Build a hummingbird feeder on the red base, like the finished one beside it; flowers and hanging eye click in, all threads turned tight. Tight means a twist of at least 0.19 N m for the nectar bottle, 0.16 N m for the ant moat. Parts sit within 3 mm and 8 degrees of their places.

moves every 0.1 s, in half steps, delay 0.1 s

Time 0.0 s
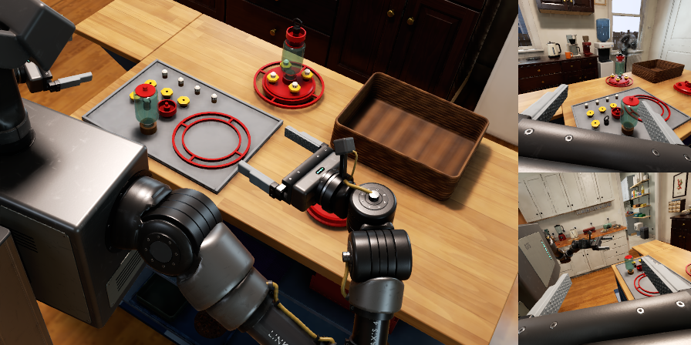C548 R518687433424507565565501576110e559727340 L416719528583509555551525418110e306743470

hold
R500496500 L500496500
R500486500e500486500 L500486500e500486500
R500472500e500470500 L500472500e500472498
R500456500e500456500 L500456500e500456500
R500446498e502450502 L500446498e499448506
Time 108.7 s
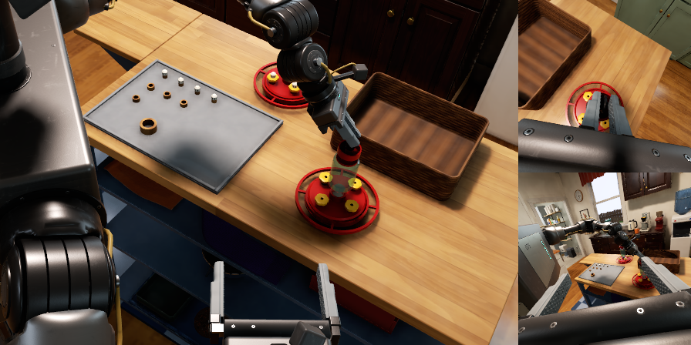C548 R519652350494507600600501506110e479692256 L569722477561578488482500402020e481651526

hold
L500496500
L500476502
L495454505500498500500
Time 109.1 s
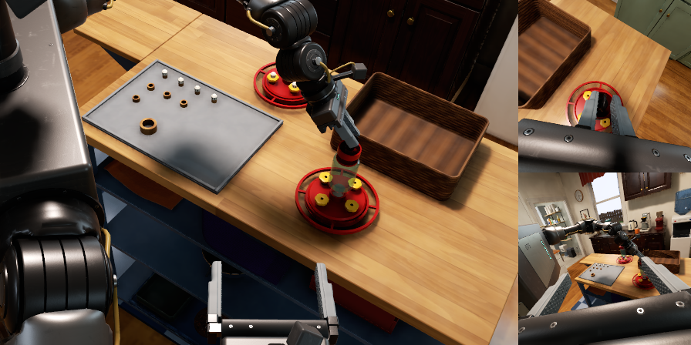C548 R518651350494507600600501506110e479692256 L568722477561578488481500402020e481650526

L463456519500492498500
L427478537500484498503
L398508554499480496500
L386524567499476496500
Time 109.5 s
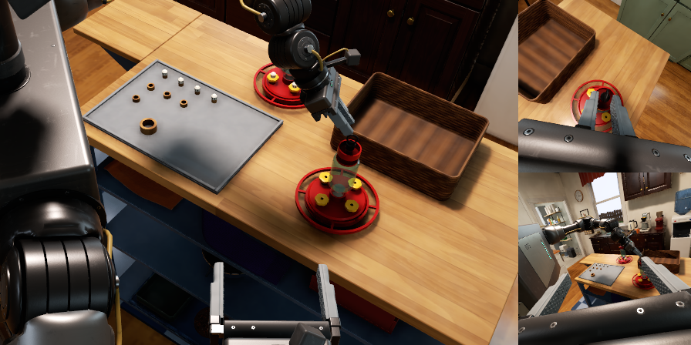C548 R518652350494507600600501506110e479692256 L562715480562578491486500401023e476646530

L385542575499476496500e407524561
L392548580500474498500e406526555
L399552585500474498500e399530550
L402554588500474498500e389538548
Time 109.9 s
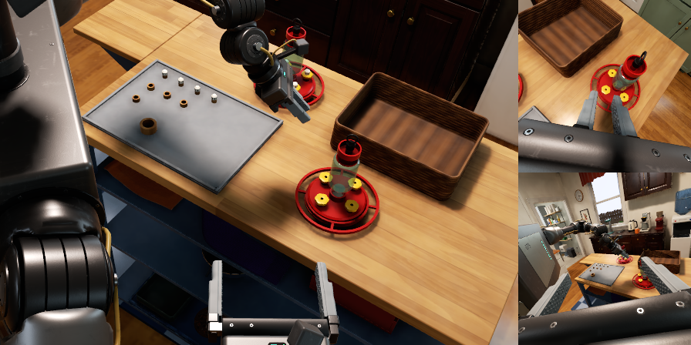C548 R518651350494508600600501506110e479692256 L540721494565576501502500400023e459650542

L409558593501476496500e383536541
L412560599501476496503e378534533
L414562602501474496500
L416560600499474496500
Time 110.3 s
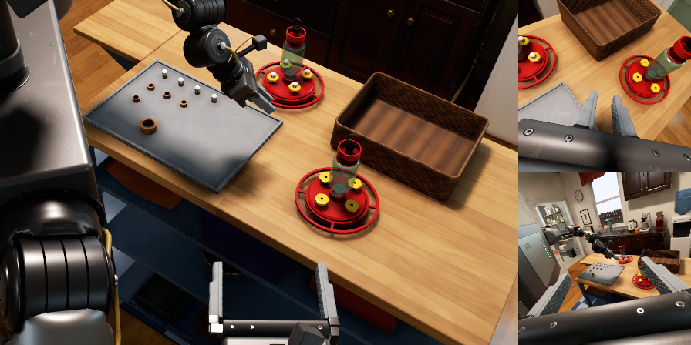C548 R518652350494507600600501506110e479692256 L522732512565575513519500402026e437657550

L416562602501474496500
L418560602501476496500
L416562602502476498500
L420558599501476496500
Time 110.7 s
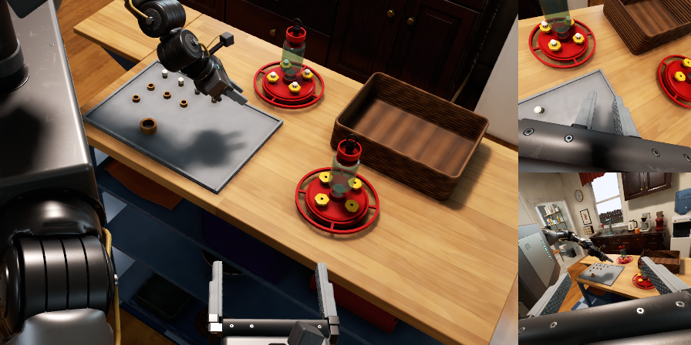C548 R518652350494507600600501506110e479692256 L506744532564573524536499407026e416662552

L427554592501478496500
L435548580504480497500
L448538562502484498500
L461528545502488498500
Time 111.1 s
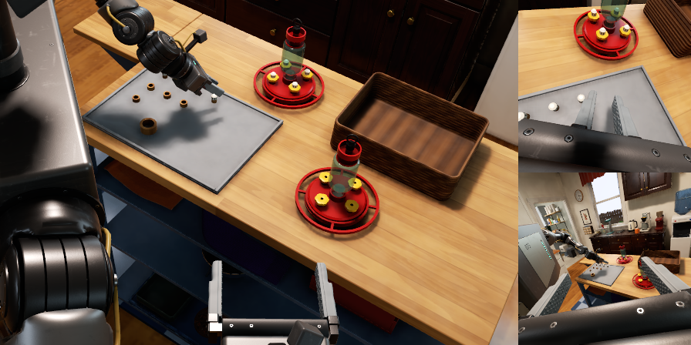C548 R518652350494508600600501506110e479692256 L492755550561571534549499413026e404663551

L478514526
hold
hold
hold
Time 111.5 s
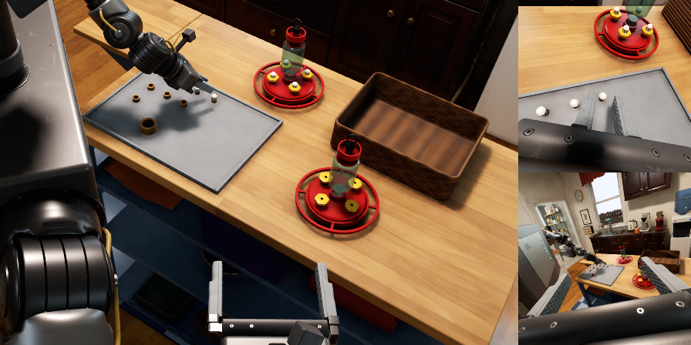C548 R518652350494507600600501506110e479692256 L486759556560571538554499416026e402664551

hold
hold
L502500500e511496502
L502500498e511494502
Le506498501
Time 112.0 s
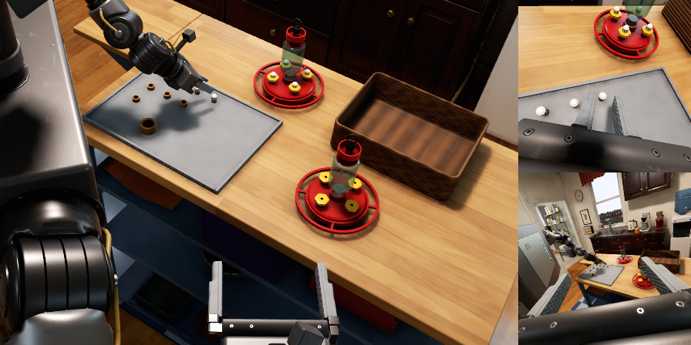C548 R518652350494507600600501506110e479692256 L486759556560571538554500416026e402664551

hold
hold
hold
L510518508
L521534515
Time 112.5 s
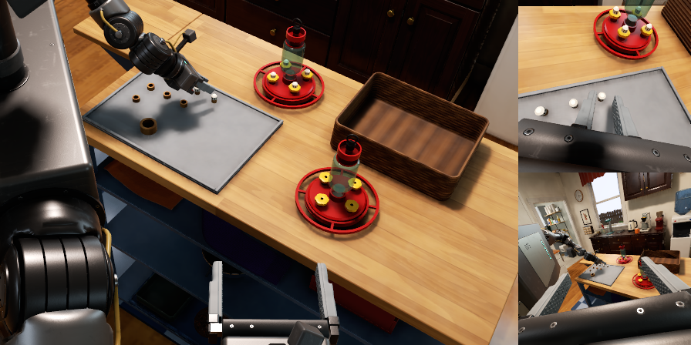C548 R518652350494507600600501506110e479692256 L487759556560571538554500416026e403663551

L525544516
L523542514500500502500
L512532508
L505520505500498500474
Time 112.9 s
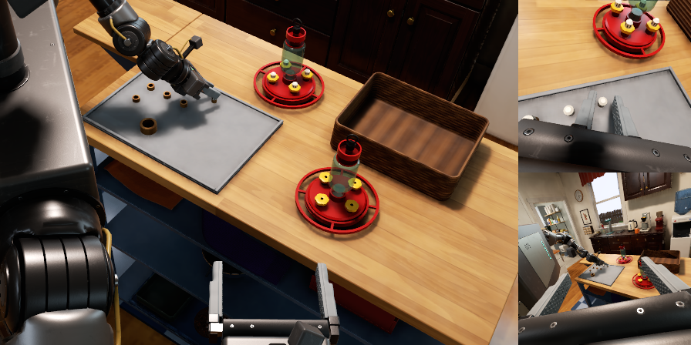C548 R518652350494508600600501506110e479692256 L491766558560571538554500416026e409668551

L500510500
L500504500500500500500
hold
hold
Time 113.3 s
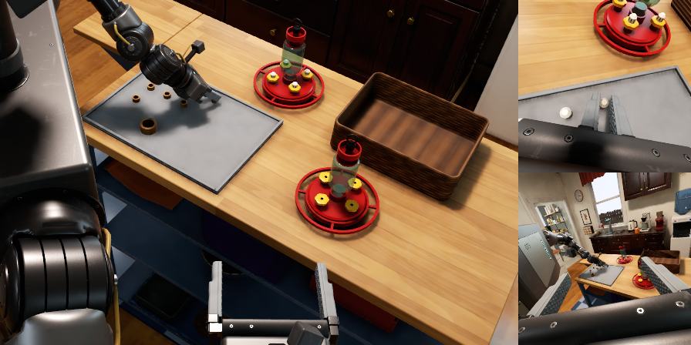C548 R518652350494507600600501506110e479692256 L491769559559571538554500416014e411670551

hold
L500496500
L502476498
L507454491
L526450461
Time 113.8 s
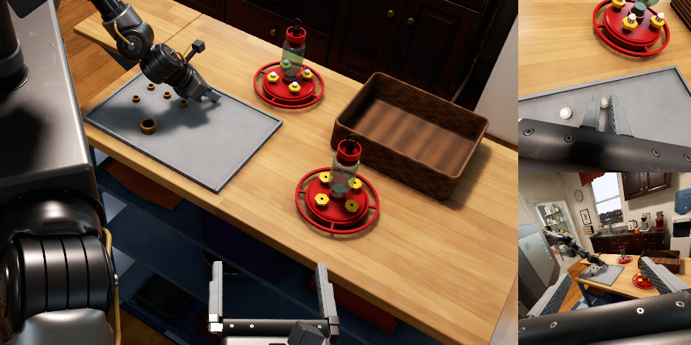C548 R518652350494507600600501506110e479692256 L491767559559571538554500416014e410669551

L550460428500502500500
L570474402500504500500
L578480391500504500500e578520494
L580486387500504500500
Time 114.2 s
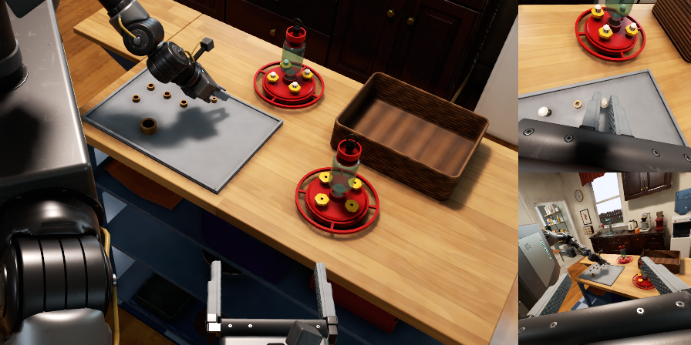C548 R518651350494507600600501506110e479692256 L499759547560571537553500415014e414668551

L579484385500504500500
L578486387500504500500
L578486387500504500500
L579490385500504500500
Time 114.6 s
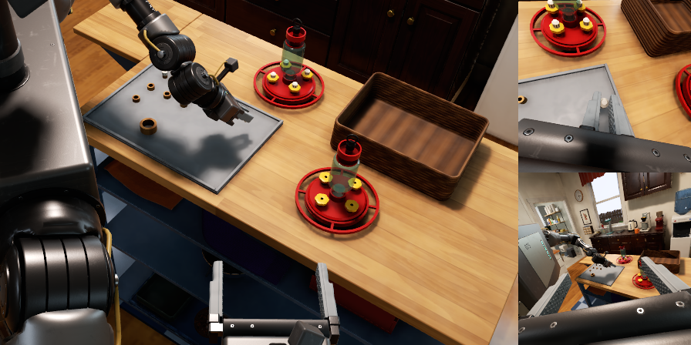C548 R518652350494508600600501506110e479692256 L514756525561571536551500414014e432674548

L579494385500504500500e614548442
L580496387500504500500e609556426
L578498387500504502500e603562415
L577500385500504502500
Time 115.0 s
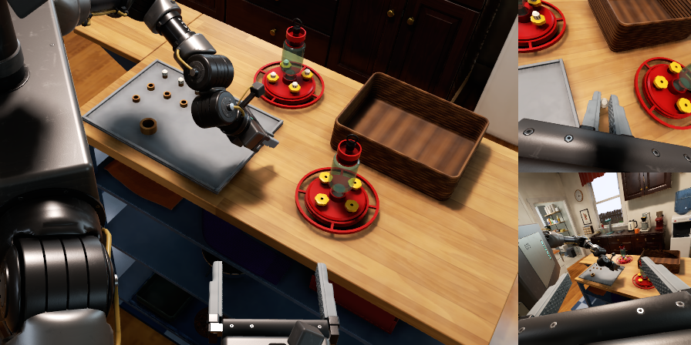C548 R518652350494508600600501506110e479692256 L530755503562571534548500412014e453683537

L576500387500504500500
L571500396
L565500405500504500500
L552502424
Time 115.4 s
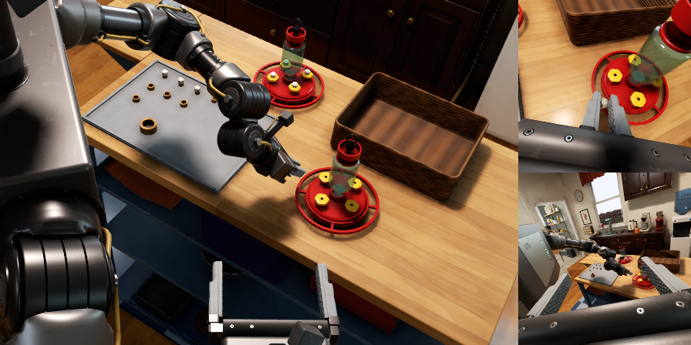C548 R518652350494508600600501506110e479692256 L545755482563571532546500411014e470694519

L539500442
L521500468
hold
hold
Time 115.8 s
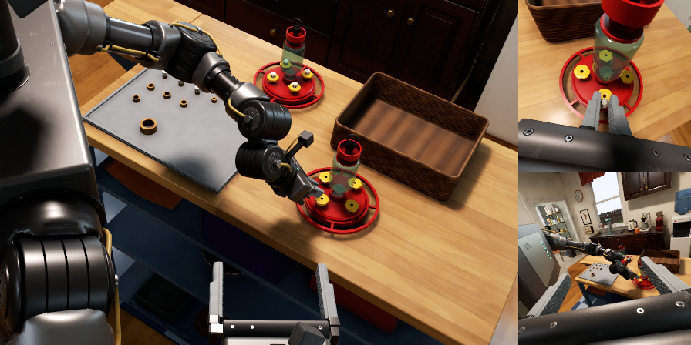C548 R518652350494507600600501506110e479692256 L553755470563571532545500411014e478697507

hold
L500500500
L507502503
L517506507
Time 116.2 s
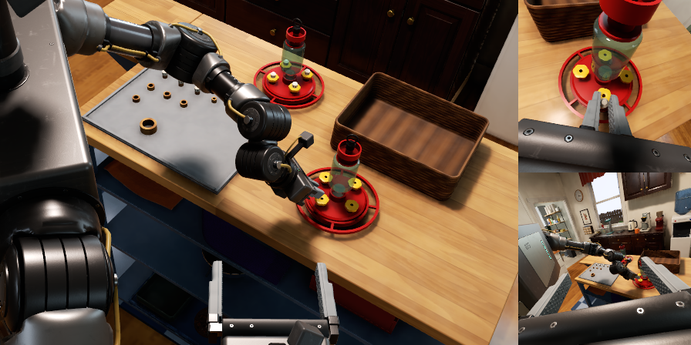C548 R518652350494508600600501506110e479692256 L553755470563571532545500411014e478696507

L524510512
L522510512500502500500
L514510510
L507510505
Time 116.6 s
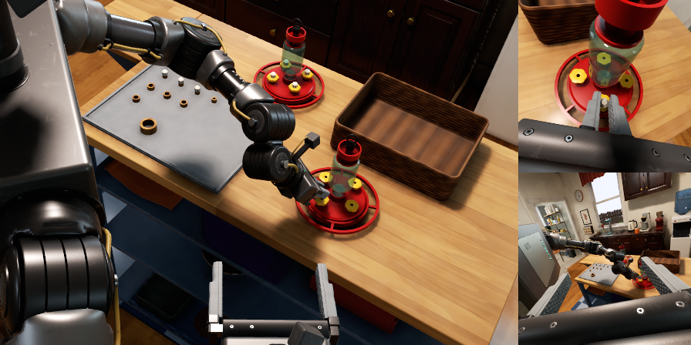C548 R518652350494507600600501506110e479692256 L557757471563571532545500411014e481693508

L502512502
L500514500
L500510500
L500506500
